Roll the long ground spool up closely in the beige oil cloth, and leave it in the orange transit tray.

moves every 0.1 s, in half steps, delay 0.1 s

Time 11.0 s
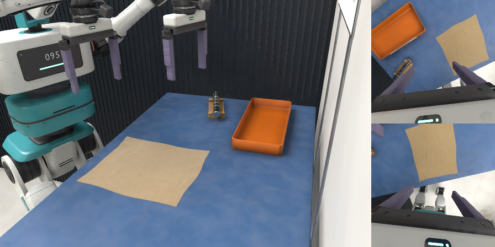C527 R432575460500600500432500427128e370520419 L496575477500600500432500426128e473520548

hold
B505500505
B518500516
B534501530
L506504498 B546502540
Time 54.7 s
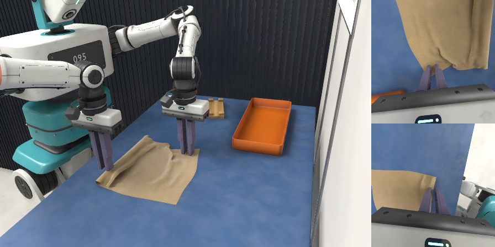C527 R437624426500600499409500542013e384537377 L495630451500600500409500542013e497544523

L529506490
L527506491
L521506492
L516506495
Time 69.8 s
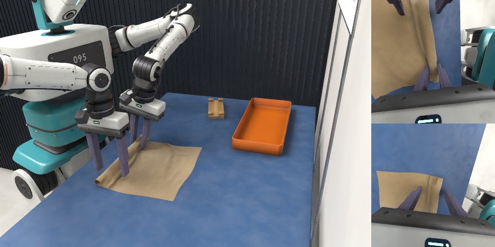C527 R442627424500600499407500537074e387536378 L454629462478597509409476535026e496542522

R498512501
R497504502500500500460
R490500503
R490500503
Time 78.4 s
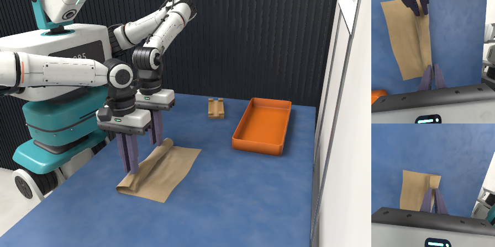C527 R456622419500600499407500537010e394537381 L470624456501600500407501537010e493534524

R531516489 L537510487
R564508475 L564512475e506518494
R574508472 L576512471
R566508474 L567512476
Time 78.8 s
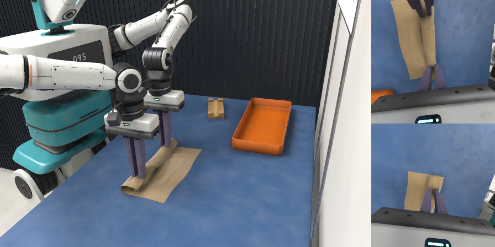C527 R464624416500600499407500537010e398538383 L479624452501600500407501537010e494535523

R540508485 L541512487
R516508495 L517512497
hold
hold
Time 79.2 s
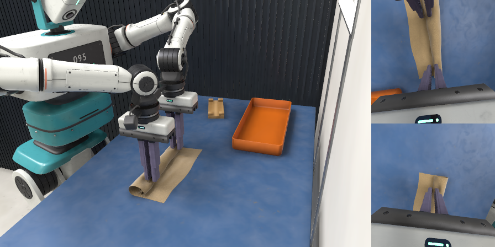C527 R471624413499600500407500537010e404541386 L486624450500600500407500537010e494538522

hold
hold
hold
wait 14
R498490501
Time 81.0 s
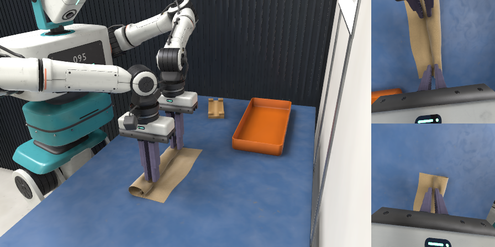C527 R471625413500600499407500537010e404541385 L486624450500600500407500537010e494538522

R490482503
R462484514
R436494525 L502510503
R451508520 L500502504
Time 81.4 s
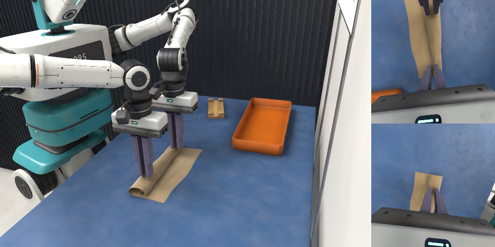C527 R465622415500600499407500537010e401539384 L486624450500600500407500537010e494538522

R481522507 L494492506
R497518502 L472490512
L450492521e493478509
Re504500502 L461508516
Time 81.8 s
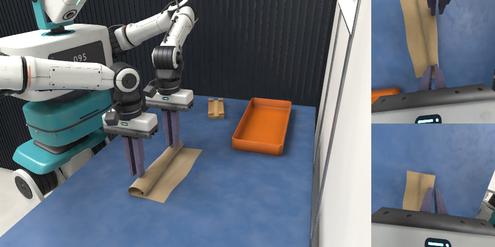C527 R461624417500600499407500537010e397539382 L481622452501600500407500537010e494537523

R505506497 L490522503
R536506486 L531518486
R564508475 L564510475
R576508471 L576512471
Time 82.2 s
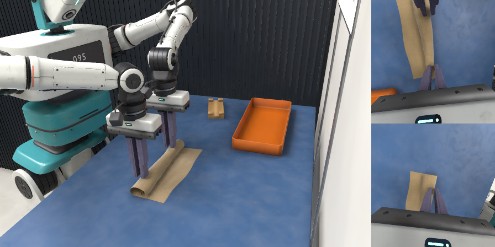C527 R467624414500600499407500537010e401540384 L485624450501600500407501537010e494538522

R568508473 L569512475e500520481
R540498485 L541512487
R508488498 L515512498
R472486512e478482490
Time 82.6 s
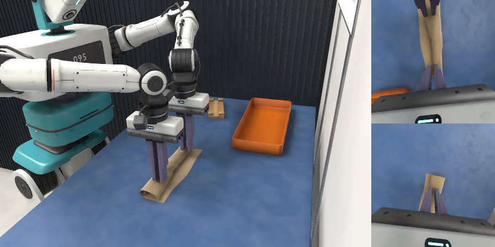C527 R476623411499600500407499537010e407542387 L494623446500600500407500536010e494540520

R450494521e464478482 L502510503
R462510514e476490487 L502502503
R484522505 L496492505
R497518502 L472490515
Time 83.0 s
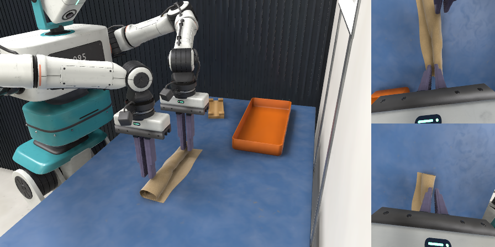C527 R468623414500600499407500537010e402539385 L494623447500600500407500537010e494540520

L448492522
L460508515
R506508499 L490522503
R532508488 L529518490
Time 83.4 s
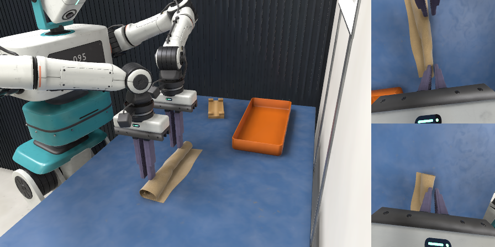C527 R468624414500600499407501537010e401540385 L486623450501600500407501537010e494538522

R557508478 L555512479e501518486
R564508475 L564512475e498520478
R559508478 L559512478e498522478
R544508483 L546512487e500518484
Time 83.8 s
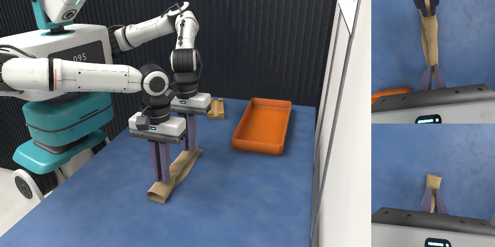C527 R479624409499600500407500537010e408542388 L497623445500600500407501537010e494540519

R529506490 L531510493
R516498495 L515502498
R507484496 L506490499
R499464494 L498478492
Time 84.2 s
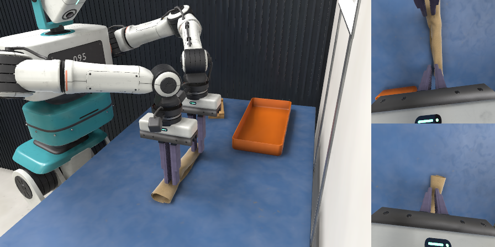C527 R484623407499600500407499537010e413544392 L502623444500600500407500537010e494543517

R488448488500500500540 L488470479500500500540
R466456471500500500540 L473480458500500500540
R447470450500500500540 L461492439500500500540
R437482442500500500540 L460498438500500500540e465504437
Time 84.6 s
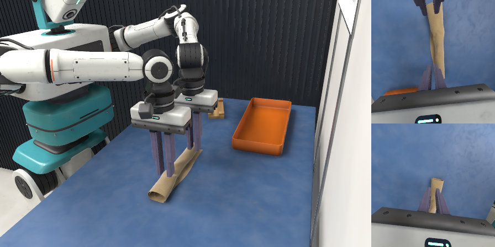C527 R479614403499600499407500537027e408540389 L498618437500600500407500537010e492542513

R436486443500500500532 L469500449499500498540
R440488447e437492468 L478498464499500498527
R445490451e445492475 L484500477
R457492463 L493500488
